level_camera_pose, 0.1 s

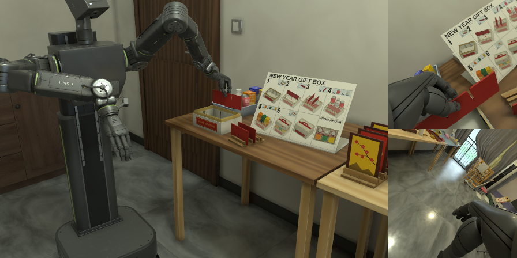R -235 461 1049, 0 100 0, 57 0 -82, 81, tips 13 -10 103, 18 89 104, 3 90 105, -11 90 102, -24 88 86. L 145 446 1665, 17 98 -14, -79 5 -62, 0, tips 13 -34 105, 19 -46 105, 5 -45 105, -8 -34 48, -18 -35 43. Base. Camera 1386, -1 35 94, 100 2 0
R441615512500600500557500418081t500500500i500500500m500500500r500500500l500500500 L536611666517598486421505438000t500500500i500500500m500500500r500500500l500500500 B500500500

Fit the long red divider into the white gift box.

L527614677517598487424505435000t501488496i499506498m500507497
